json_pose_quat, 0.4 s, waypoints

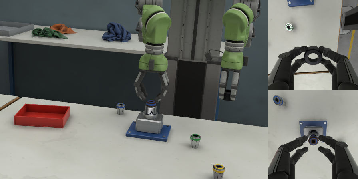R 534 -101 134, 0 0 -100, 0 100 0, 29, tips 18 -22 146, 18 23 146, -18 23 146, -18 -23 146. L 495 151 157, 0 0 -100, -99 12 0, 30, tips 19 23 146, 18 -23 146, -18 -24 146, -18 24 146. Base. Camera 1787 73 544, -94 -18 -30, -20 98 5
{"right": {"position": [0.534, -0.101, 0.134], "rotation": [0.002, 0.000, -1.000, 0.000], "gripper": 0.029, "thumb": [0.018, -0.022, 0.146], "index": [0.018, 0.023, 0.146], "middle": [-0.018, 0.023, 0.146], "ring": [-0.018, -0.023, 0.146]}, "left": {"position": [0.495, 0.151, 0.157], "rotation": [0.000, -0.665, 0.747, 0.001], "gripper": 0.030, "thumb": [0.019, 0.023, 0.146], "index": [0.018, -0.023, 0.146], "middle": [-0.018, -0.024, 0.146], "ring": [-0.018, 0.024, 0.146]}, "base": [0.000, 0.000, 0.000]}

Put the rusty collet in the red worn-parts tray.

{"right": {"position": [0.534, -0.101, 0.115], "rotation": [0.001, 0.000, -1.000, -0.001], "thumb": [0.018, -0.023, 0.146]}, "left": {"position": [0.495, 0.151, 0.158], "gripper": 0.015, "thumb": [0.018, 0.007, 0.140], "index": [0.019, 0.001, 0.137], "middle": [-0.017, 0.001, 0.136], "ring": [-0.017, -0.002, 0.136]}}
